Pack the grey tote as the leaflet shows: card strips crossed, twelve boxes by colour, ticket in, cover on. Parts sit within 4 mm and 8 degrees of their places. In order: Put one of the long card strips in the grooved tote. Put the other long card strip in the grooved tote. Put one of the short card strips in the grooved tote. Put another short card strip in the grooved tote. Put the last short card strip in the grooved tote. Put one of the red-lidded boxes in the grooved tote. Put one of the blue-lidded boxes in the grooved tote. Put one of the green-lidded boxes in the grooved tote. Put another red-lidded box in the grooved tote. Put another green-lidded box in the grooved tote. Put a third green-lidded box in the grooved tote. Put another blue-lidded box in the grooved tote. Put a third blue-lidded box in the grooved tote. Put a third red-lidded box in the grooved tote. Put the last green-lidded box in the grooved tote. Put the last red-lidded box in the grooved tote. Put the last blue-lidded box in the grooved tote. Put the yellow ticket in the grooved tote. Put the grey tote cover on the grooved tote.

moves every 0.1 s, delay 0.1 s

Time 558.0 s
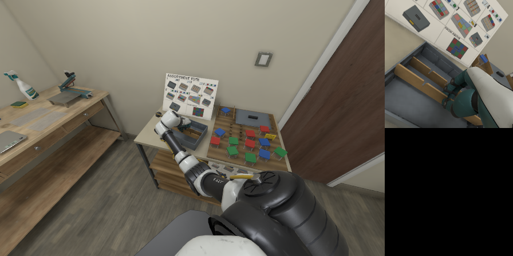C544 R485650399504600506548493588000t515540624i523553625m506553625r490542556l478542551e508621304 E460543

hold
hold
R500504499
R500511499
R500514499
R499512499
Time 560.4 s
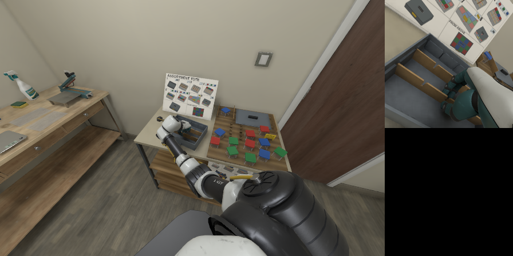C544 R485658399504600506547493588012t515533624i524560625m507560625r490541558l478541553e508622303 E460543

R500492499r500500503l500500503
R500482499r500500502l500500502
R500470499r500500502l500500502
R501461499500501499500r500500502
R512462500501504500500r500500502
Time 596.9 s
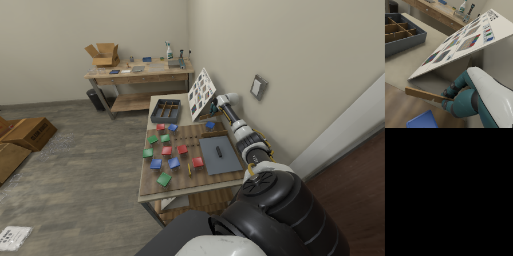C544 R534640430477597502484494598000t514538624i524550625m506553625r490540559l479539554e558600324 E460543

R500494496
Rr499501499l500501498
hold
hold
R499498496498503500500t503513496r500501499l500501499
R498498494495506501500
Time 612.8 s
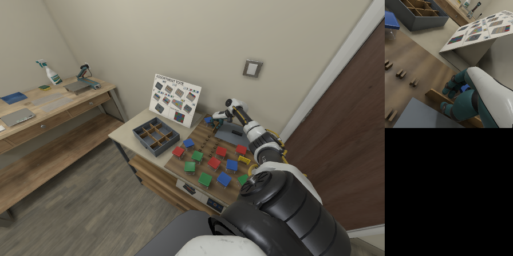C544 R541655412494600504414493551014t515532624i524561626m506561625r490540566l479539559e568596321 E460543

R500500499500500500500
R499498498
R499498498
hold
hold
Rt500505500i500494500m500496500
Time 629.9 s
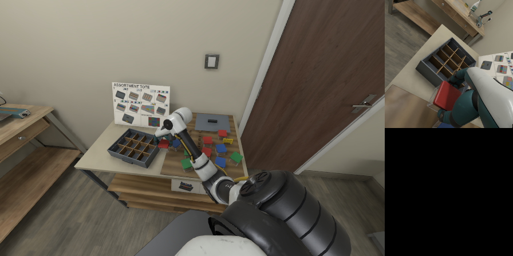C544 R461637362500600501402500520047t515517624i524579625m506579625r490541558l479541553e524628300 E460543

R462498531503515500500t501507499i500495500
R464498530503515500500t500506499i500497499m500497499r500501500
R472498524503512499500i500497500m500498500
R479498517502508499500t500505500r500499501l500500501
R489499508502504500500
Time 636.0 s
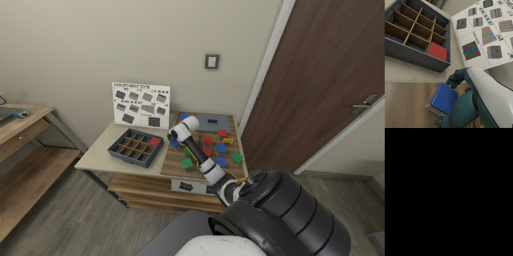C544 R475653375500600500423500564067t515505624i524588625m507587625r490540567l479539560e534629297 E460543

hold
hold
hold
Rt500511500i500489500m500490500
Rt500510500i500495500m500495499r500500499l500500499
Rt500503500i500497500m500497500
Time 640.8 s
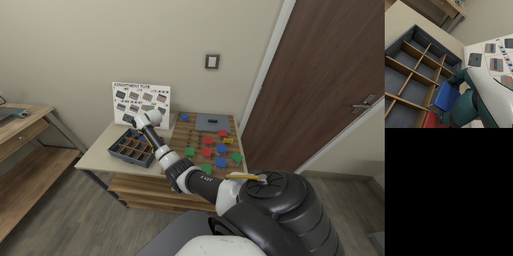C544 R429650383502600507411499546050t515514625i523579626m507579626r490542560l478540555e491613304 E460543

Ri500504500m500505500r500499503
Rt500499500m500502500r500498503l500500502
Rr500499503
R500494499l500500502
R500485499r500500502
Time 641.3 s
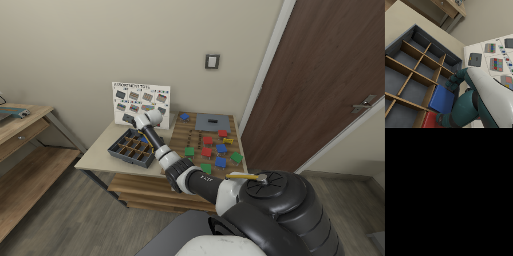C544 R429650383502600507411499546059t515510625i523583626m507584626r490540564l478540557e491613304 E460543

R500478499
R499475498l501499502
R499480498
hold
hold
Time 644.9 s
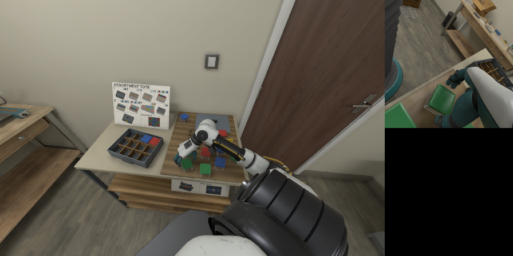C544 R493651340500600500406500465067t515506625i523587626m507588626r490540566l479539560e574614300 E460543

R499507499
hold
hold
hold
Rt500510500i500490500m500490500
Rt500509500i500496500m500495499l500500499
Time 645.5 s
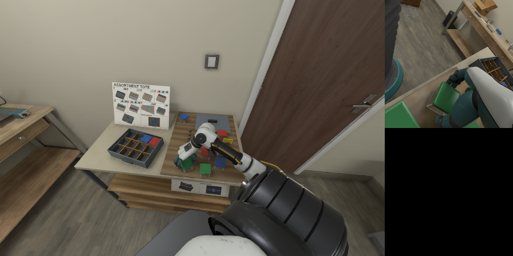C544 R493655340500600500406500465066t515507625i523587626m507587626r490540566l479539560e572616298 E460543

Rt500503500i500498500m500497500l500500501
Rt500503500i500496500m500496500l500500501
Rt501511499i500493500m500493499r500501499l500500499
Rt502527494i499486498m499486496r500500498l500500497
Rt500503499i500498499m500498499r499500500l500500499
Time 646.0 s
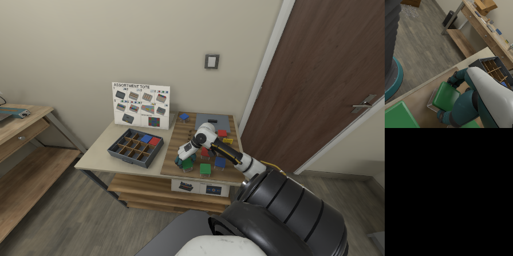C544 R493655340500600500406500465047t515517625i524578626m507578625r490540565l479539559e572616298 E460543

Rt500507499i500495499m500495499r500500499l500500499
R499492500t500509499i500494499m500494499r500500497l501501497
R499479500l501501497
R498467501r500500497
R495460502499501500500t500508499m500495500r500500497l500500498
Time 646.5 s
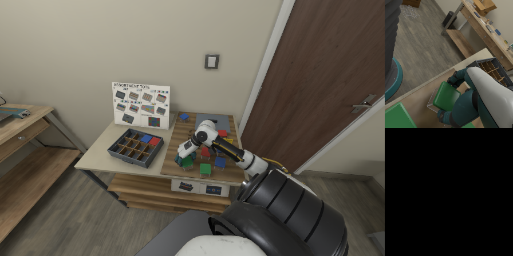C544 R493649340500600500406500465046t515517624i524577625m507577625r490540562l479540555e574614300 E460543

R486465507499504500500t500507500i500496500m500496500l500500498
R474478514500508500500t500506500i500497500r500501498l500500498
R463490521501511500500t501505499m500497499l500501499
R458496524501512499500t501504499i499498500m500498499r499502500
R456499525501512499500t500503500l500500501
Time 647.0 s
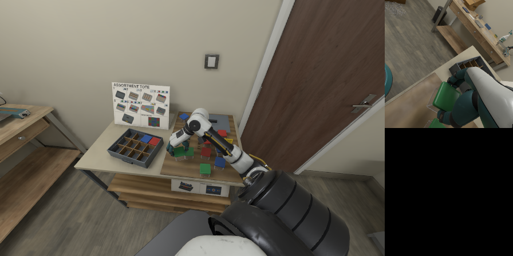C544 R481637348500600500403500477047t515516624i524577625m507577625r490541559l479541553e560618305 E460543

R454500526501513500500t500504500r500500502l500499502
R453499527502514500500t500507500i500497500m499497500r500500501
R452499527502514499500t500508499r500500499l501500500
R452499527502514499500m500497500r500501498l501501498
R451499528502515500500t500505499
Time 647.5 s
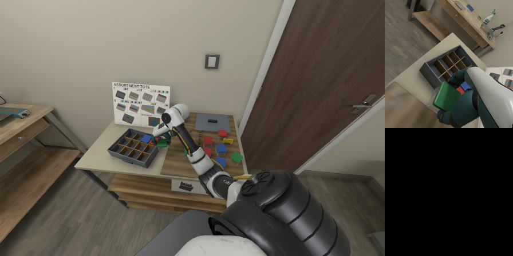C544 R457637362501600501400501502047t515516624i523578626m506577625r490542559l479540554e521625304 E460543

R452499528503515500500t500503500l500501500
R452499528503515500500i500498500m500498500r500499501l500500501
R454499527503514500500t500503500r500499502l500499502
R456499526503513500500t501503500i500499500r500499503
R459499524502512500500t501502500l501499502
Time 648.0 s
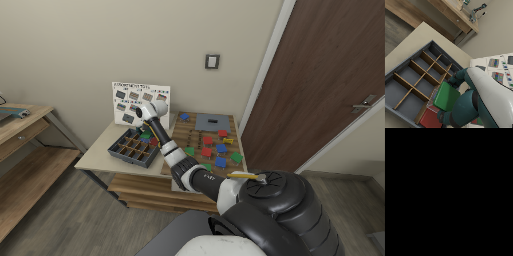C544 R433637378501600503404501527048t515515624i524578626m507577626r490541560l478540554e495614306 E460543

R463499521502511500500r500500502
R468499518502510500500t500502500l500500502
R474500515502509500500t500503500r500500501
R482499510502506500500t500504500
R492499504l501500500
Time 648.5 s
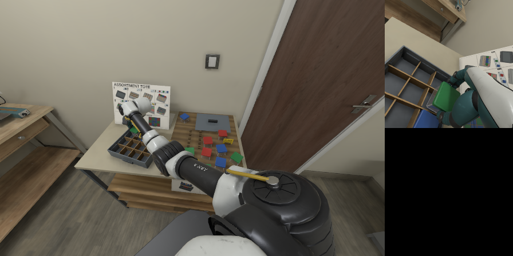C544 R416637388503600503410501544048t515515625i524578626m507577626r490541563l478540557e481597311 E460543

hold
Rt500503499m500499499
Rt499502500
hold
R500500499500500501500t500506500i500498500m500498500
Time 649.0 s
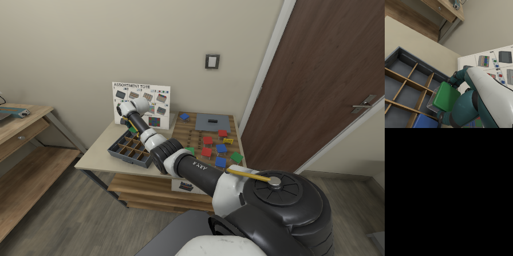C544 R415638389503600504411500545048t515515624i524578626m507577625r490541563l479540557e480594312 E460543

R501505499499500502500t501508499i500497499m500497499r500500498l500500498
R502511500497500503500r500500497
R502515500498499503500t500505499l500500498
R501517500t500504500m500497500r500501499l500501499
R500516497t500505500
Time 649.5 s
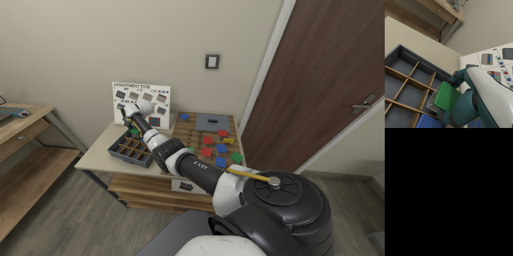C544 R415643389499600502410498544047t515516624i524577625m507577625r490541560l479540555e481595313 E460543

R500513497501500499500t501507499r500501499
R500509496503500498500t501506499l500500499
R500505496505500497500
R500502496t500504500
hold
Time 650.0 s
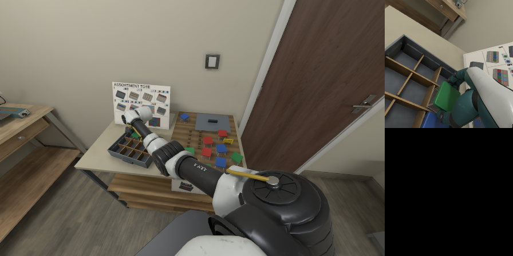C544 R415650388502600506410499544047t515516624i524577625m507577625r490542559l478541554e481596311 E460543

Rr499500501l501500501
Ri499498500
hold
hold
R501498498
hold
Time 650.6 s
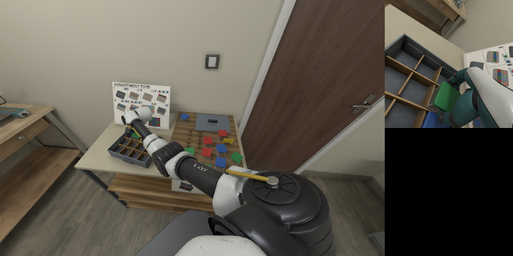C544 R415650388502600506410499544047t515515624i523577625m507577625r490542560l479541554e481597310 E460543

R501499498
hold
Ri500498500m500498499r500499500
hold
Rt500502500i500499500m500499500
Rt500499500i500499500m500500501r500501500
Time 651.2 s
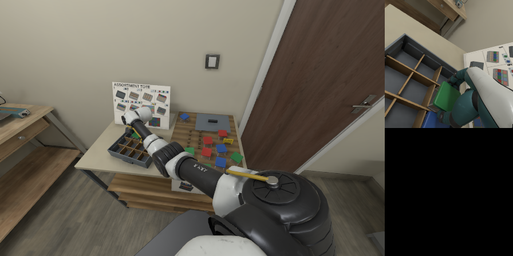C544 R415650388502600506410499544047t515516624i523578625m507577625r490541560l479541555e481597310 E460543

Rt500498500i500502500m500502500
Rt500496500i500504500m500504500
Rt500495500i500505500m500504500
Rm500503500
Rt500496500i500501500
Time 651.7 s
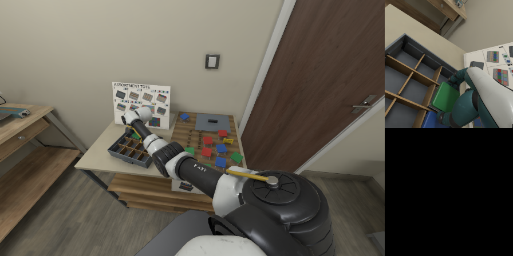C544 R415650388502600506410499544054t515513624i523582625m507581626r490542560l479541555e481597310 E460543

hold
R500494499
R500485499
R500477499t501500500m500501500r500499501l500499501
R500474498t500501500r500498503l500500502
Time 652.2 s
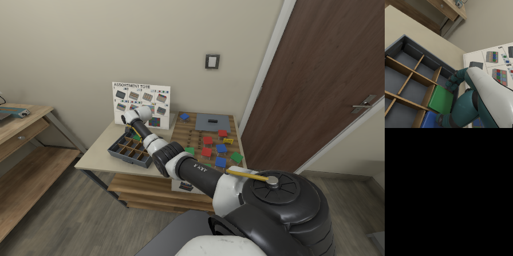C544 R415648388502600506410499544059t515509624i523583625m507583626r490542560l479541555e481597310 E460543

R500480498r500498503l500500503
R499489498r500499503l500500502
Rr500500502l500500502
Rr500500502
Rl500500501
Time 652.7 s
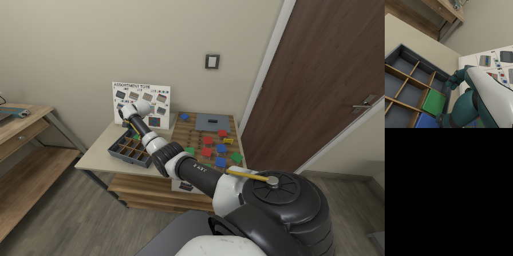C544 R415640388502600506410499544059t515510624i523583625m507583626r490540564l478540558e481597310 E460543

R507497499t500496500i500505500m499504500
R518497500500499499500
R532498500499497499500l501499501
R544497501499496500500
R552497502499496500500
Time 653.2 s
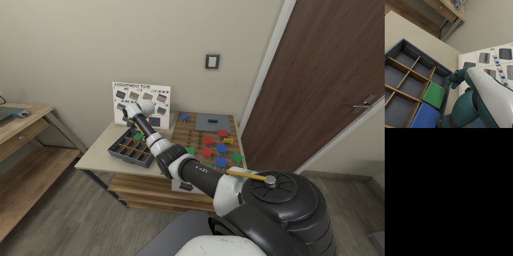C544 R423640389502600506410500543066t515506624i523587625m506587625r490540566l478540559e485602310 E460543

R554497502499496500500
R553497502499495500500
R553497502499495500500
R553497502499496500500
R553497502499496500500
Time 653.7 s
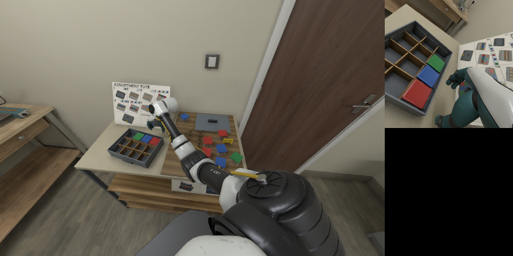C544 R450639390501600505406499535067t515506624i523588625m506587625r490540566l479539560e506613313 E460543

R554497502499495500500
R553497502498495500500
R553497502498496500500
R553497502499496500500
R552497502499495500500
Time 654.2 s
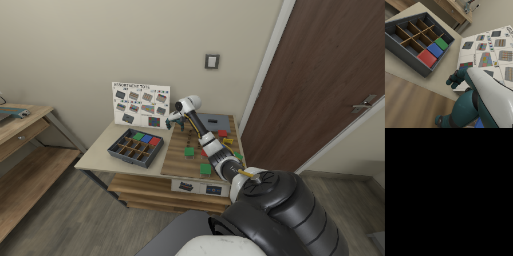C544 R478639392501600504404500527067t515506624i523588625m506587625r490540566l479539560e534615318 E460543

R553496502499495500500
R554496502499496500500
R553497501499496500500
R552497502499496500500
R553496502499496500500
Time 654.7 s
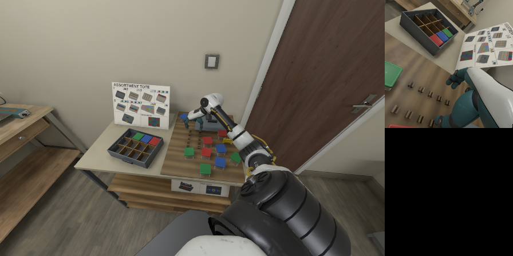C544 R506638393501600502402500519067t515506624i523588625m506587625r490540566l479539560e563603319 E460543

R553496502499496500500
R553497502499495500500
R552497502499495500500
R552497502499496500500
R546497501499496500500
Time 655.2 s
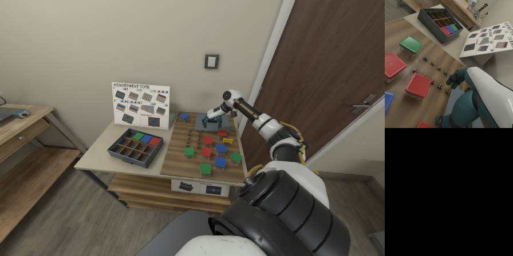C544 R534637395501600501401500511067t515506624i523588625m506587625r490540566l479539560e581585318 E460543

R535497500499497500500
R522498499499498500500
R509498498
hold
R499498498
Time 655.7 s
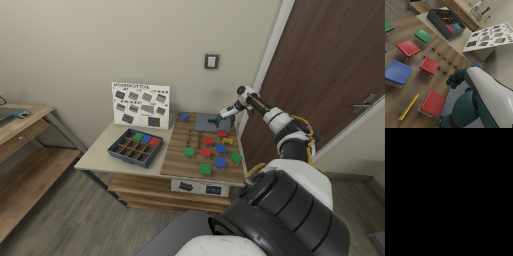C544 R550637396500600500400500507067t515506624i523588625m506587625r490540566l479539560e584579319 E460543

hold
hold
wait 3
R498506499
R498515499501500500500
R498522499
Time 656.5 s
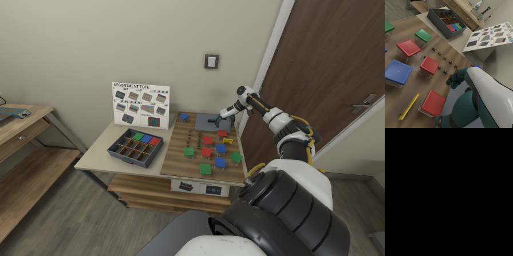C544 R550638396500600500400500507067t515506624i523588625m506587625r490540566l479539560e583580319 E460543

R499525499
R499524499
R499521499
R499517498
R499512498
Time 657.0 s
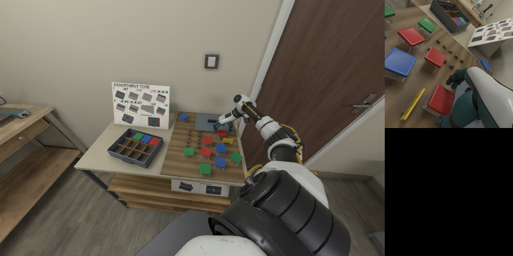C544 R550651396500600500400500507067t515506624i523588625m506587625r490540566l479539560e578589319 E460543

R500506498
hold
hold
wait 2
Rt500506500i500494500m500495500
Rt500510500i500490500
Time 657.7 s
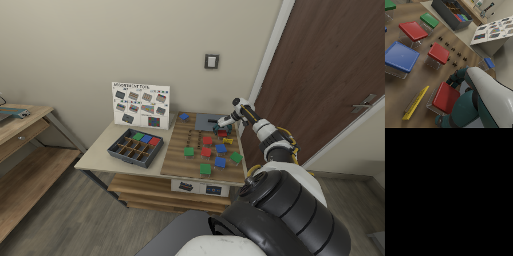C544 R550655396500600500400500507067t515506624i523588625m506587625r490540566l479539560e576592319 E460543

Rt500505500i500495500m500495500
Rt500504500i500495500m500495500
Rt500499500i501500500m500498500
Rt500509499i500495500m500496499r500501499l500500499
Rt501524495i499488498m500490497r500500498l500500497
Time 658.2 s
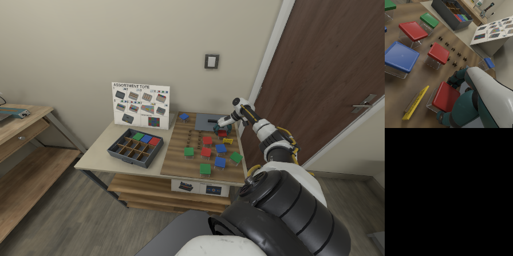C544 R550655396500600500400500507051t515513625i524579625m506580626r490540566l479539560e576592319 E460543

Rt503534491i498482496m500484495r500500497
R499496498t502525494i499485497m500488497r500500497l501500497
R499485498t502517497i499490499m500492499r500500497
R499473499t501511498i499493499m500495499r500500497l501501498
R498462500t501507500i499495500m500497500r500500497l500501498
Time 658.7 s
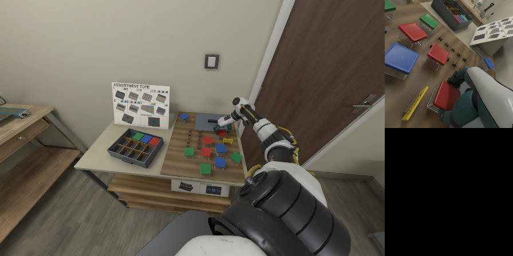C544 R549653396500600500400500506044t515518624i524577625m506578625r490540562l479539556e577590319 E460543

R492459501500502500500t501504500i500496500m500498500l500500498
R476469507501506500500t501503500i500497500m500499500r500501498l500500498
R460484514501509500500t501502500i500498500m500500499l500501499
R450493519501511500500t500501500i500499500m500501500r500502500l500501500
R448497521502511500500r500501501l500500501
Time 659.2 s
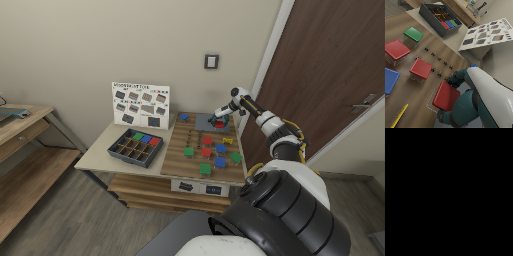C544 R540637400500600501401500514047t515516624i524578625m506578625r490541558l479540553e577587321 E460543

R448499520502511500500t500505499i499497499m500499500
R449499519502512499500t501507499i499495499m500497499r499501500
R449498519502512499500t501508499r499501498l500501499
R451498519503511500500t501508499m500497499l500501498
R459498516503509500500i500495500m500497500r500501498
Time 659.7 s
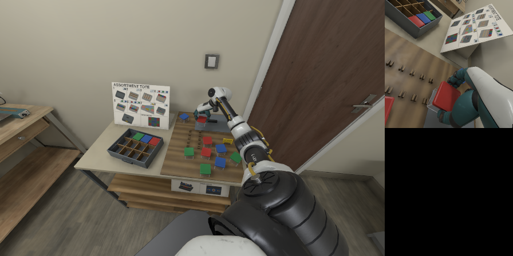C544 R514637411501600503406500534046t515517624i524578625m506578624r490542559l478541553e553599326 E460543

R470499511502507499500t500509499i500493500m500495500r500501498
R484499504501504499500
Rt500508499i499494499m500496499l500501499
Rt501506500i499496500m500498500
Rt501504500m500499500r500499501l501500501
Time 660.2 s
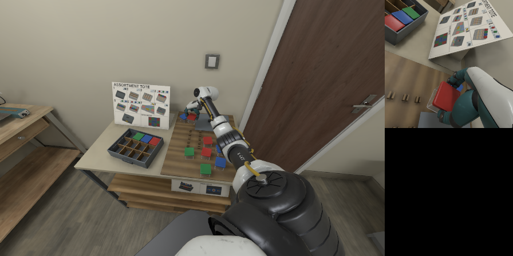C544 R501637417502600505410500544046t515517624i524577626m506577625r490543556l478542551e539601329 E460543

R500498499t501503500i500497500r500499502l501499502
Rt500503500m500499500r500499503l501498503
Rt500502500i500498499m500500499r500499504l501498503 B501502500
Rt500502500r500499504l500499503 B504508500
Rt500502500m500501500r500499503l500500503 B508516500
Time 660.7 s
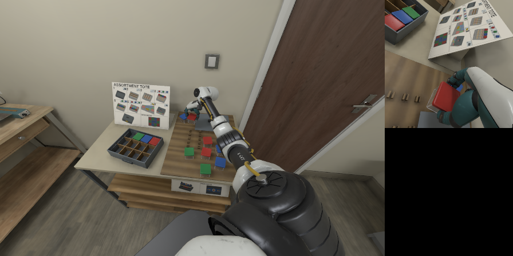C544 R501637417502600505410500544047t515515624i524577626m506578625r490542560l479540554e538601329 E460543

Rt500506499i500497500m500499500 B512525500
Rt501510499i499495500m500496500r500500498l501500499 B517533500
Rt501511499i499494500l501501498 B520540500
Rt501509499m500496499r500500497l501501498 B523547500
Rt501506499i500495499m500497499r500501497l500501498 B526553500
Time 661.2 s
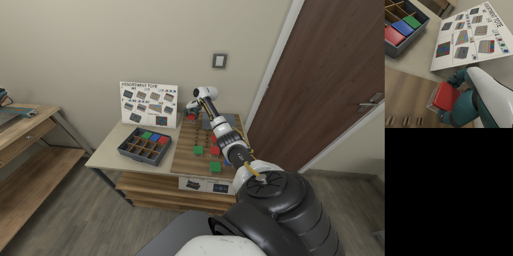C544 R500637416502600505410499544046t515517624i524577626m506578625r490541561l479540555e537601328 E460543

Rt501504500i500496500m500498500l500500498 B528556500
Rt500503500r500501500l500500499 B529558500
Rt500503500i500497500m500499500r500500502l500499501 B530560499
Rt500503500i500498499l501499502 B531562499
Rt500502500r500499503l501499503 B531561500
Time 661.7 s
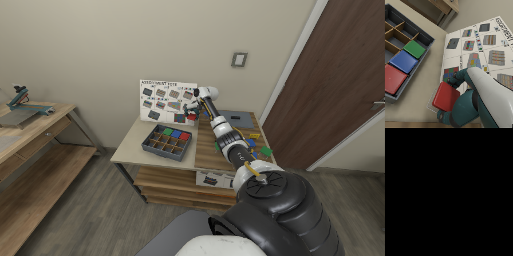C544 R500637417502600505410500544047t515515624i524577626m506577625r490542559l478541553e538601329 E460543

Rm499500500 B530559500
Rt500504500r500499502l500500502 B528556500
Rt501506500i499497500m500499500 B525551500
Rt501507499r500500499l500500499 B522546500
Rt501506499m501498499r500501498 B520540500
